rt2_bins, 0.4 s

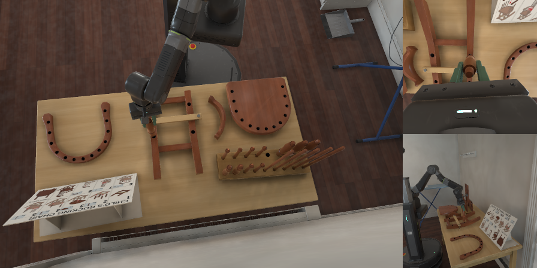R -173 -619 217, 9 -22 -97, -93 -37 0, 30. Base. Camera 6 -995 1303, 3 32 -95, 99 13 7

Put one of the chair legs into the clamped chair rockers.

0 130 128 128 128 128 128 208 128 128 128
